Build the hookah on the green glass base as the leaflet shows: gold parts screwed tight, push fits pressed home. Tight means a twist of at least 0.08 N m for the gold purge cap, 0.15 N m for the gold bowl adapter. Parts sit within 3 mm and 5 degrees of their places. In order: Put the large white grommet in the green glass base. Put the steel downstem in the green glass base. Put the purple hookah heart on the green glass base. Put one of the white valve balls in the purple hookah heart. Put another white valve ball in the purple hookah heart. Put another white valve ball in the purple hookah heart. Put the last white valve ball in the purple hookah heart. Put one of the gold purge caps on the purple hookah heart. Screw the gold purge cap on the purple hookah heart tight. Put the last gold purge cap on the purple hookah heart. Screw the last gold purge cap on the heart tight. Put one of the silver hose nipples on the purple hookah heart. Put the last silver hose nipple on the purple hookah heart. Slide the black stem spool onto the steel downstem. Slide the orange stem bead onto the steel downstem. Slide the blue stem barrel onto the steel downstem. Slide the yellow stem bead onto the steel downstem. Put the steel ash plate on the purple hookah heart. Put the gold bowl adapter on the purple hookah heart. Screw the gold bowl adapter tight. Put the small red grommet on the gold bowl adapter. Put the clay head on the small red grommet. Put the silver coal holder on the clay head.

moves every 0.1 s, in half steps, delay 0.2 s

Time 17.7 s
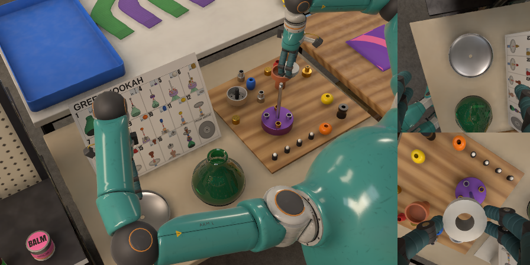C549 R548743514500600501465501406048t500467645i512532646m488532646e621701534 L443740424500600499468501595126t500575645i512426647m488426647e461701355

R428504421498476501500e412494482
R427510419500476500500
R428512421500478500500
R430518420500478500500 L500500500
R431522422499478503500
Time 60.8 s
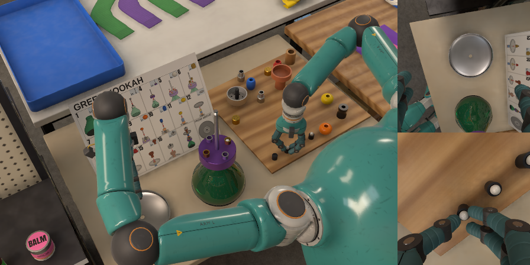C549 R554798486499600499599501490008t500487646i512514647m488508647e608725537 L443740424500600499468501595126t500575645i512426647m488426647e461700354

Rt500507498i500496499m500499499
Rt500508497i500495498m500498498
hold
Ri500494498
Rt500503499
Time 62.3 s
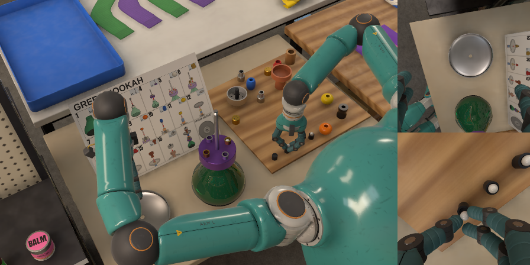C549 R554794486499600499599501490002t500490645i512512646m488505645e609723537 L443740424500600499468501595126t500575645i512426647m488426647e461700354

R500478500
R500478500
R500480500
R500482500
R500488500e503488501
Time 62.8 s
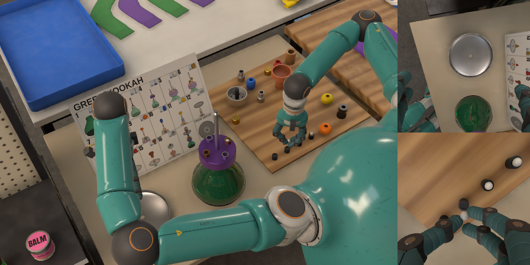C549 R554788486499600499599501490002t500490645i512512646m488505645e609719537 L443740424500600499468501595126t500575645i512426647m488426647e461700354

Re499488498
hold
R500500500
hold
hold
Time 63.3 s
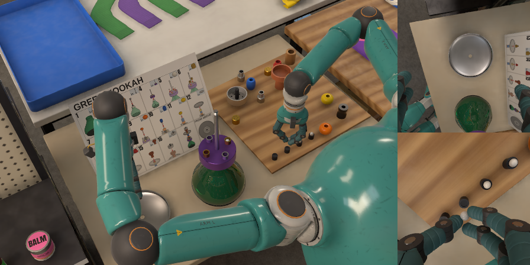C549 R554787486499600499599501490002t500490645i512512646m488505645e609717536 L443740424500600499468501595126t500575645i512426647m488426647e461700354

R490478499500496500500
R477454497498494501500
R455438493496490500500
R437432489495484498500
R423430486493482499500
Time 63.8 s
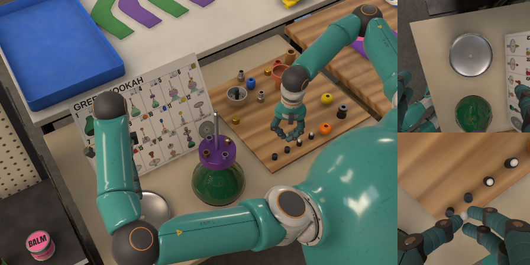C549 R547777485499600497600501496002t500490645i512512646m488505645e606713535 L443740424500600499468501595126t500575645i512426647m488426647e461700354

R418432484491482500500
R417438482491482500500
R413440480491482500500
R414444477491484500500
R412450473491484500500
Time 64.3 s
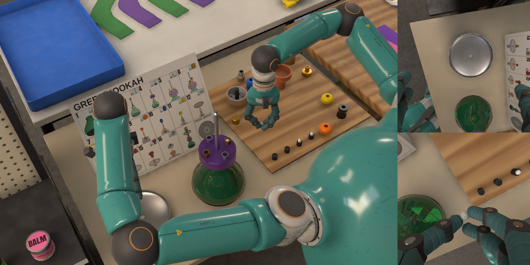C549 R524759480501599489599501513002t500490645i512512646m488505645e589708528 L443740424500600499468501595126t500575645i512426647m488426647e461700354

R409456468490486499500
R409464464490486499500
R411478456490488499500
R421490452490492499500
R440500458493496499500
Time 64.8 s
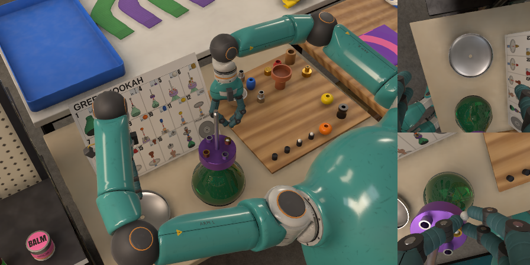C549 R500750470505598480597500526002t500490645i512512646m488505645e567706513 L443740424500600499468501595126t500575645i512426647m488426647e461700354

R460504470496498500500
R481504486
R494502497
hold
hold
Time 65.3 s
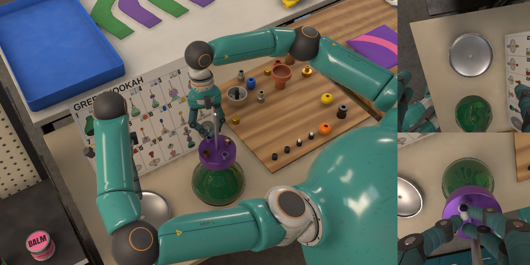C549 R493751465506597477596500527002t500490645i512512646m488505645e559707503 L443740424500600499468501595126t500575645i512426647m488426647e461700354

R501506497
R503512496
R503516496
R500516500
R500510500
Rt500503499i500493497
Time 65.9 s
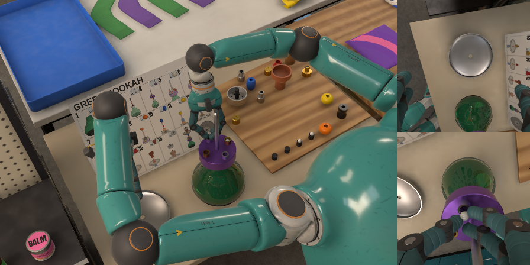C549 R493754464506597477596501527002t500490645i512513646m488505645e559708504 L443740424500600499468501595126t500575645i512426647m488426647e461700354

hold
hold
Rt500502499i500497499
R500502500t500501500i500501500
Rt500499500i500502500m500502500
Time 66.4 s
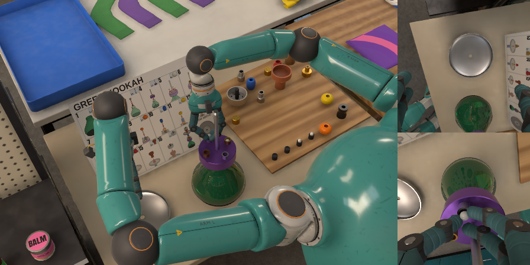C549 R493754464506597477596501527002t500490645i512512646m488505645e559709504 L443740424500600499468501595126t500575645i512426647m488426647e461700354

Rt500497500i500503500m500503500
R500502500t500496500i500504500m500505500
Rt500493500i500507500m500510501
Rt500493500i500504500m500510501
Rm500508501
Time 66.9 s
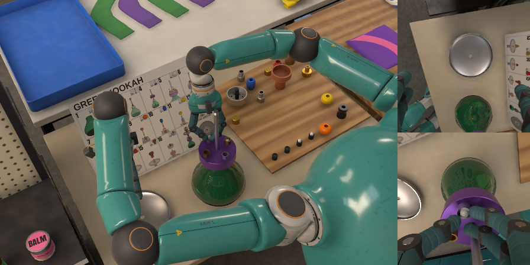C549 R493754464506597477596501527009t500486645i512516646m488508645e559709504 L443740424500600499468501595126t500575645i512426647m488426647e461700354

Rm500505501
hold
R498496501
R498478505
R499456510
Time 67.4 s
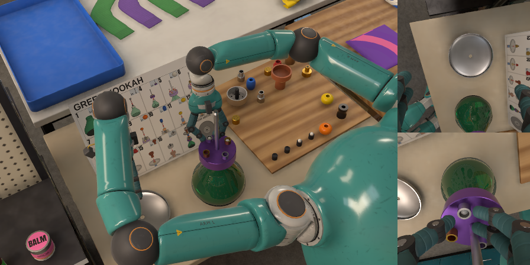C549 R493754464506597477596501527022t500480645i512519646m488518646e559709504 L443740424500600499468501595126t500575645i512426647m488426647e461700354

R501452513500498500500
R509464516500492500500
R527486524503480501500
R548506533505468502500e534498541
R572526542506454503500e546508559
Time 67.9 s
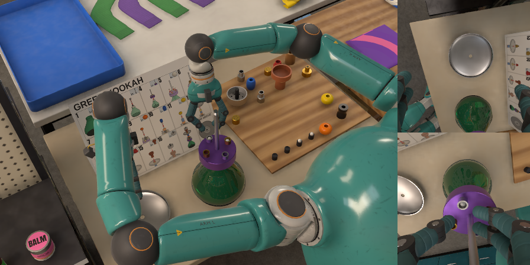C549 R496745468507597478594501534022t500480645i512519646m488518646e561704505 L443740424500600499468501595126t500575645i512426647m488426647e461700354

R588540547506444503500e559516568
R597548547506440503500e567528570
R600554543507440505500e572532568
R598558540506442506500e577534560
R598560537506442506500
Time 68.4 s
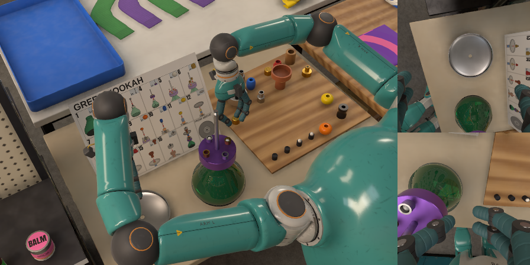C549 R519756480510599489566501575022t500480645i512519646m488518646e578709522 L443740424500600499468501595126t500575645i512426647m488426647e461700354

R597562535504444507500
R599566534504444507500
R597562531502446508500
R596564529501446506500
R594564525501448506500
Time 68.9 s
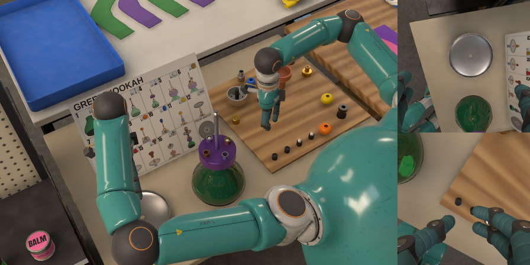C549 R543771489506600498523501597022t500480645i512519646m488518646e603719535 L443740424500600499468501595126t500575645i512426647m488426647e461699354

R585558521499454507500
R563544515498466505500
R542530509499478503500e557502503
R518514504501490502500
R505504502
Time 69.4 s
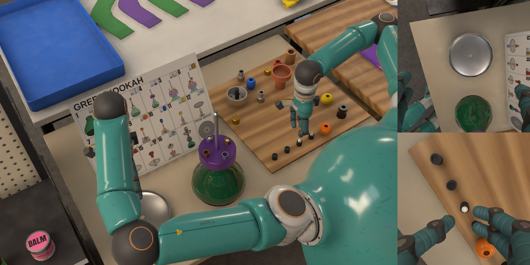C549 R565786494499600499482500598022t500480645i512519646m488518646e627725538 L443740424500600499468501595126t500575645i512426647m488426647e461700354

R500500500500500500500
hold
R500504500
R498522501499500498500
R498544501
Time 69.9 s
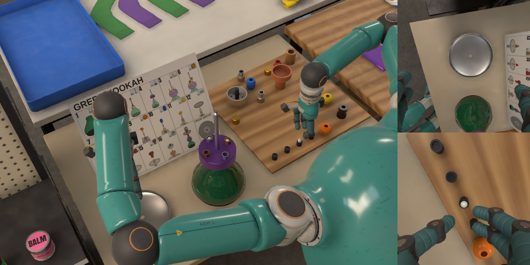C549 R566788495499600500480500598022t500480645i512519646m488518646e628725538 L443740424500600499468501595126t500575645i512426647m488426647e461700354

R500552500
R500546500
R500526500
R500508500
hold
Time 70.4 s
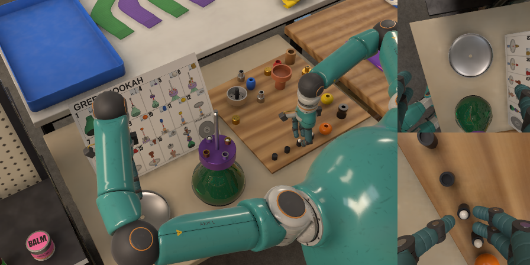C549 R566798495500600499480501598022t500480645i512519646m488518646e627732538 L443740424500600499468501595126t500575645i512426647m488426647e461700354

hold
Rt500504500i500496500m500496500
hold
Ri500496500m500495500
Rt500504500i500496500m500495500
Ri500496500m500495500
Rt500504500i500496500m500495500
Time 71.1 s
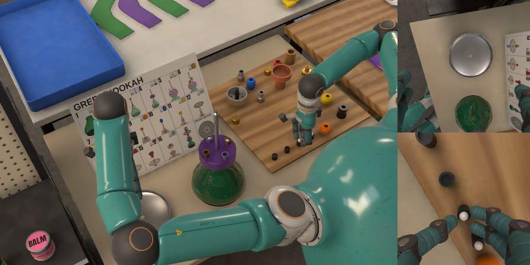C549 R566798494499600499480501598013t500485645i512515646m488513646e627732538 L443740424500600499468501595126t500575645i512426647m488426647e461700354

Rt500504500i500501500m500495500
Rt500499500i500501500m500495500
Rm500495500
Rt500502499i500497499m500499499
Rt500507498i500494498m500498498
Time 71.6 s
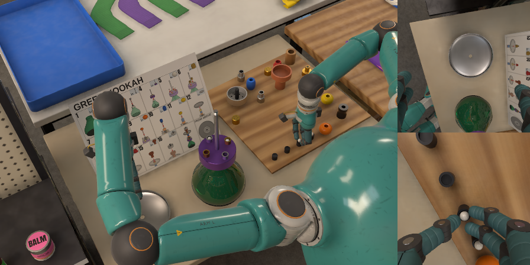C549 R566798494499600499480501598008t500486645i512515647m488506647e627731538 L443740424500600499468501595126t500575645i512426647m488426647e461700354

hold
Ri500496499
hold
Ri500496499
R501500502
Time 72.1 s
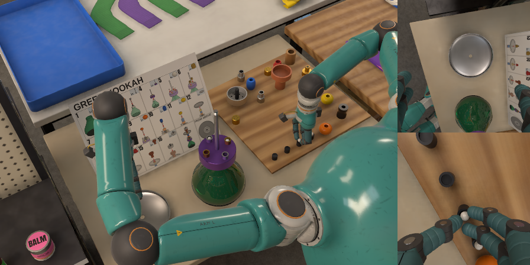C549 R566798494499600499480501598002t500490644i512513646m488504645e627731538 L443740424500600499468501595126t500575645i512426647m488426647e461700354

R501498502
R500496500
R500494500i500495499
R498490501
R498486501i500495498m500499500
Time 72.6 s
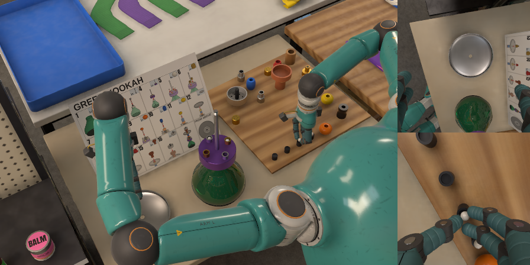C549 R566797495499600499480501598001t500490644i512513646m488504645e627731538 L443740424500600499468501595126t500575645i512426647m488426647e461700354

R500484500t500503499
R502482499
R500480500
R500478500
R500476500
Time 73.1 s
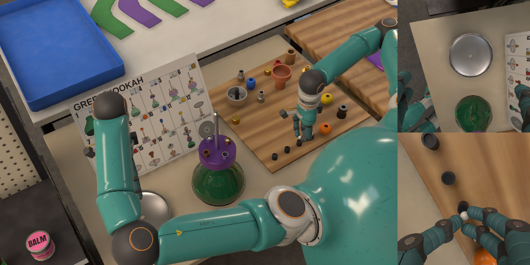C549 R566792495499600499480500598001t500490644i512512646m488504645e628728538 L443740424500600499468501595126t500575645i512426647m488426647e461700354

R500478500
R500484500
R500490500
hold
R500498500
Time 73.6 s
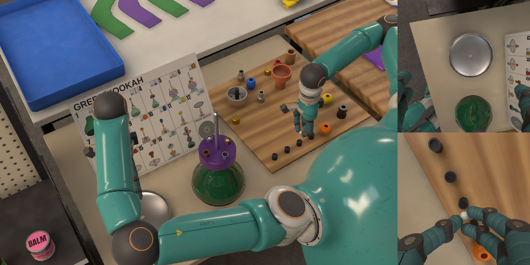C549 R566787495499600499480500598000t500490644i512512646m488503645e628726538 L443740424500600499468501595126t500575645i512426647m488426647e461700354

hold
hold
R488480500e486484499
R471460498
R444448494498500501500
R420446492
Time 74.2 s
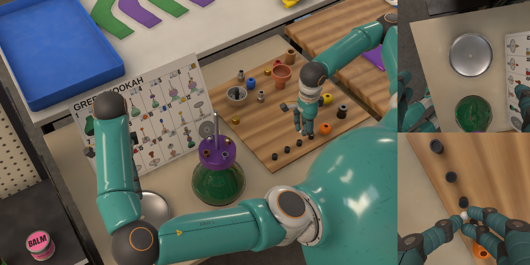C549 R563783495499600500480500598000t500490644i512512646m488503645e625723538 L443740424500600499468501595126t500575645i512426647m488426647e461700354

R406446491499498503500
R400450489
R399452487
R400454485501498502500e407474469
R399458483e414474465
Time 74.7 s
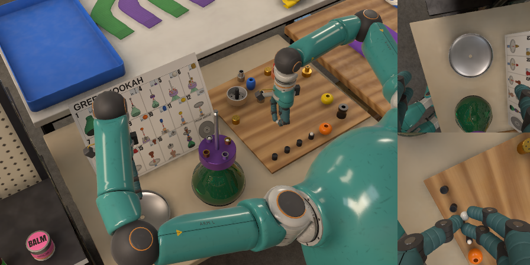C549 R541770493498600498479501598000t500490644i512512646m488503645e601719535 L443740424500600499468501595126t500575645i512426647m488426647e461700354

R398460481499498503500e415476458
R399460479
R401462475501498502500
R401462470503498501500
R402464463502496499500
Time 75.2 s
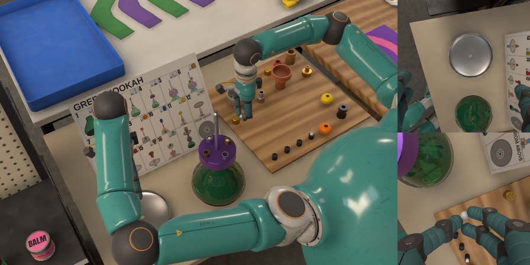C549 R513759488498600498478502597000t500490644i512512646m488503645e577712522 L443740424500600499468501595126t500575645i512426647m488426647e461700355

R405466452503496496500
R411470439503496494500
R434478422505496488500
R461488410506498483500
R495500404507498480500e459478393
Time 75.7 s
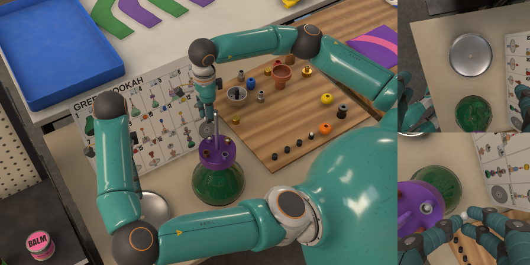C549 R487750473505600500474502597000t500490644i512512646m488503645e554706495 L443740424500600499468501595126t500575645i512426647m488426647e461700355

R521508410507498480500e477476421
R528508434507500484500e489486451
R524508457503500489500e494496476
R514504481502500495500
hold
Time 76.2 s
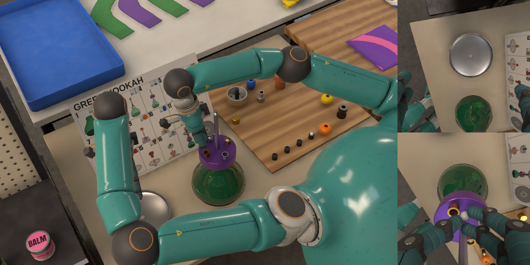C549 R491751452522597506473500596000t500490644i512512646m488503645e547702476 L443740424500600499468501595126t500575645i512426647m488426647e461700354

R500500500
hold
hold
R503506501
R507512501
R505516502499500498500e504496507
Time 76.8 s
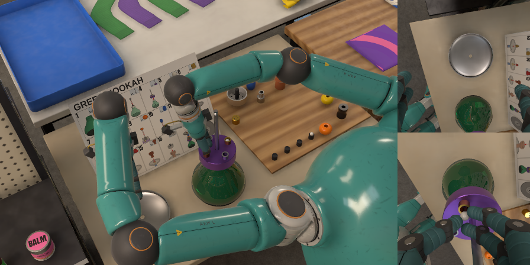C549 R491751451522597506473500596000t500490644i512512646m488503645e547702476 L443740424500600499468501595126t500575645i512426647m488426647e461700354

R503514501e503492501
R500508500
hold
hold
hold
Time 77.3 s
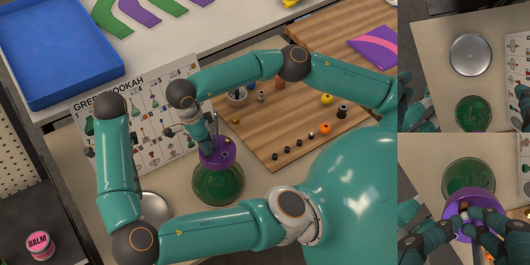C549 R492754452523597506473501596000t500490644i512513646m488503645e548701477 L443740424500600499468501595126t500575645i512426647m488426647e461700354

hold
Rt500501499i500497499
R500502500t500499500i500501500
Rt500498500i500502500m500502500
Rt500497500i500503500m500504500
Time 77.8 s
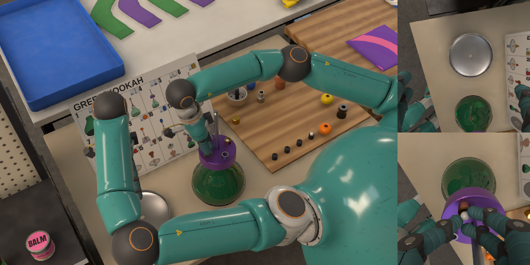C549 R492754452523597506473501596001t500490644i512513646m488503645e548701477 L443740424500600499468501595126t500575645i512426647m488426647e461700354

Rt500496500i500504500m500505500
Rt500493500i500508500m500511501
Ri500505500m500511501
Rt500495501i500502501m500509502
Ri500499500m500505501
